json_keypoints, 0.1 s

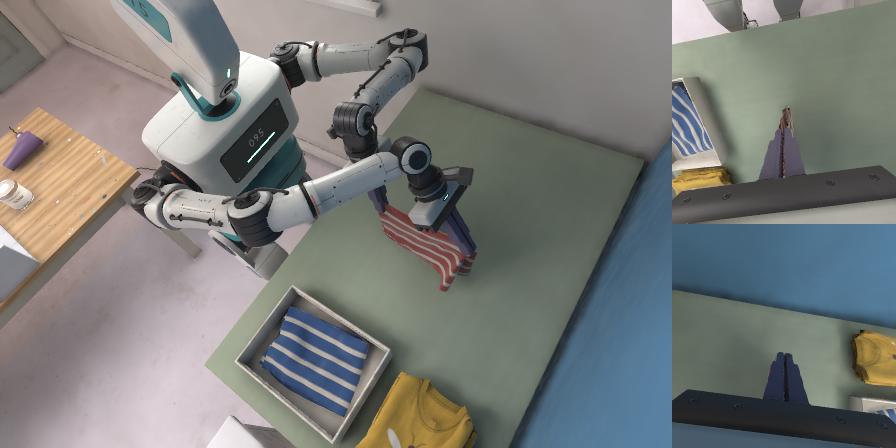R 649 59 201, 53 -5 -84, -1 -100 5, 3. L 429 63 197, 17 -5 -98, 2 100 -5, 4. Base. Camera 770 -321 1004, -43 30 -85, 80 57 -20
{"right": {"points": [585.1, 65.0, 302.3, 649.3, 70.7, 200.4, 649.1, 47.8, 201.6]}, "left": {"points": [408.7, 69.2, 314.9, 429.5, 74.6, 196.2, 429.2, 50.9, 197.5]}, "base": [0.0, 0.0, 0.000]}

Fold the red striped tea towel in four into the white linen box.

{"right": {"points": [585.4, 65.0, 301.8, 649.7, 69.3, 200.2, 649.6, 49.3, 201.2]}, "left": {"points": [408.7, 69.1, 314.8, 429.2, 72.8, 196.2, 428.9, 52.8, 197.2]}, "base": [-0.2, -0.1, 0.000]}
